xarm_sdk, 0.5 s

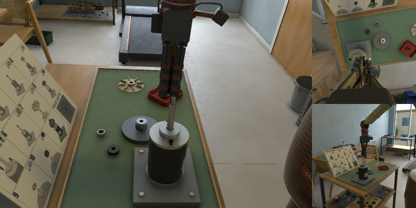R 594 -132 256, 0 0 -100, -35 -94 0, 4. Base. Camera 790 340 568, -27 -77 -57, -95 29 6
arm.set_servo_cartesian([594.4, -131.9, 256.0, -179.8, -0.2, -20.7])
arm.set_gripper_position(23)
base.move(0.0, 0.0, 0.0)

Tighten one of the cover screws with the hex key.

arm.set_servo_cartesian([594.5, -128.1, 256.7, -179.8, -0.1, 7.4])
arm.set_gripper_position(0)
base.move(0.1, 0.0, 0.0)
